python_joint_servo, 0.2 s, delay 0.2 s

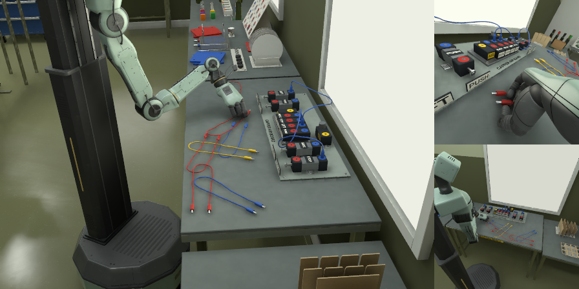R joints -61 11 103 -41 -102 97, 445 373 -2, 22 24 -95, 74 -67 0, 11, tips 22 35 128, 24 78 131, 8 52 89, -13 49 79. Torso joints 601. Base. Camera 1179 -1266 906, -40 76 -51, 89 45 -4
arm.servo_j([-1.070, 0.190, 1.802, -0.724, -1.780, 1.688])
arm.gripper.move(0.011)
arm.move_thumb(0.022, 0.035, 0.128)
arm.move_index(0.024, 0.078, 0.131)
arm.move_middle(0.008, 0.052, 0.089)
arm.move_ring(-0.013, 0.049, 0.079)
torso.move(0.601)
base.move(0.000, 0.000, 0.000)

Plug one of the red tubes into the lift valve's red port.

arm.servo_j([-1.070, 0.190, 1.800, -0.722, -1.779, 1.689])
arm.gripper.move(0.003)
arm.move_thumb(0.022, 0.040, 0.128)
arm.move_index(0.025, 0.070, 0.131)
arm.move_ring(-0.013, 0.048, 0.079)
